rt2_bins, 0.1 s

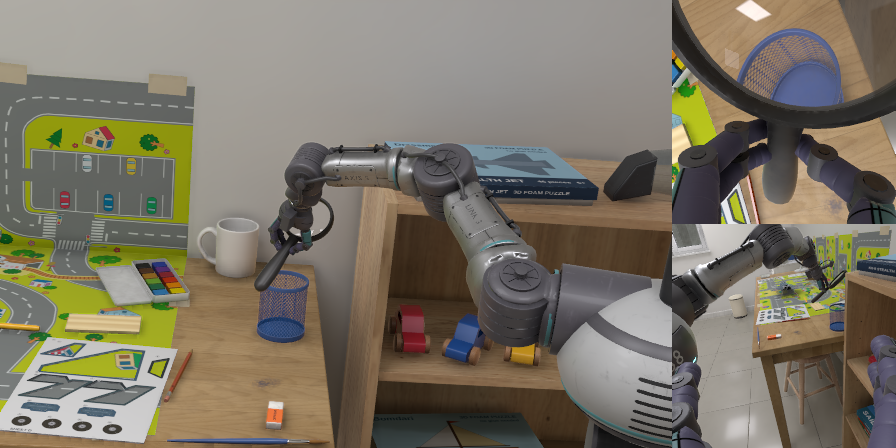R 295 -100 1054, -15 99 -7, 99 15 -6, 83, tips 0 -50 96, 8 49 97, -8 49 97. L 348 548 919, 39 22 -89, -19 -93 -32, 9, tips 0 10 95, 8 -11 97, -8 -10 96. Camera -1214 201 1540, 93 16 -34, 20 -97 9

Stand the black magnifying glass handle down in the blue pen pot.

0 128 128 128 128 128 128 0 128 128 128 128 128 128 128 128 128 134 129 130 122 119 139 255 128 128 128 128 128 128 128 128 128
